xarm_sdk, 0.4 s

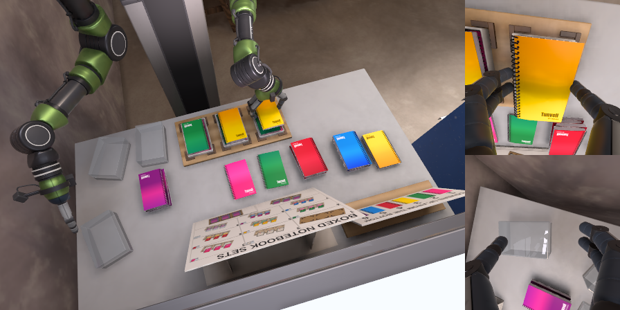R 467 -421 160, 31 -29 -91, -91 -37 -19, 102, tips 0 -60 146, 12 59 147, -12 59 146. L 261 246 69, 1 0 -100, 0 100 0, 78, tips 0 47 145, 12 -48 147, -12 -48 147. Base. Camera 755 26 881, -40 6 -91, 27 96 -6
right.set_servo_cartesian([467.5, -420.7, 160.5, -168.4, -22.2, -72.1])
right.set_gripper_position(686)
right.move_thumb(0.0, -59.8, 145.5)
right.move_index(11.5, 58.7, 146.7)
right.move_middle(-11.5, 59.5, 146.4)
left.set_servo_cartesian([261.2, 246.2, 68.9, -179.9, 0.5, 179.8])
left.set_gripper_position(524)
left.move_thumb(0.0, 46.5, 145.2)
left.move_index(11.5, -48.2, 146.8)
left.move_middle(-11.5, -48.4, 146.5)
base.move(0.0, 0.0, 0.0)

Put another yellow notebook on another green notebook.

right.set_servo_cartesian([467.3, -420.7, 160.5, -168.4, -22.2, -72.1])
right.set_gripper_position(689)
right.move_thumb(0.0, -60.0, 145.5)
right.move_index(11.5, 59.1, 146.7)
right.move_middle(-11.5, 59.9, 146.5)
left.set_servo_cartesian([264.6, 244.9, 48.1, -179.4, 0.0, 179.3])
left.set_gripper_position(426)
left.move_thumb(0.0, 35.5, 145.2)
left.move_index(11.5, -39.2, 146.8)
left.move_middle(-11.5, -38.4, 146.5)
base.move(0.1, -0.1, 0.0)
